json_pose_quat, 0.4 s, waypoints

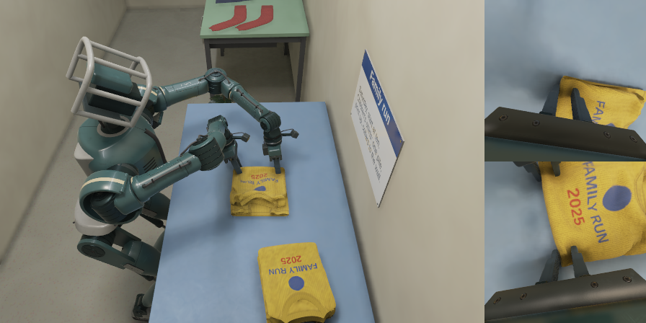R 408 118 800, 35 -20 -92, -1 -98 21, 23. L 562 116 798, 15 -21 -96, -1 -98 22, 24. Base. Camera 455 -904 1906, -2 69 -72, 100 0 -3
{"right": {"position": [0.408, 0.118, 0.800], "rotation": [0.107, 0.979, 0.012, 0.176], "gripper": 0.023}, "left": {"position": [0.562, 0.116, 0.798], "rotation": [0.109, 0.991, 0.003, 0.077], "gripper": 0.024}, "base": [0.000, 0.000, 0.000]}

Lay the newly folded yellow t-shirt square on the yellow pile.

{"right": {"position": [0.410, 0.112, 0.798], "rotation": [0.105, 0.979, 0.012, 0.173], "gripper": 0.015}, "left": {"position": [0.562, 0.111, 0.796], "rotation": [0.109, 0.991, 0.002, 0.077], "gripper": 0.016}}
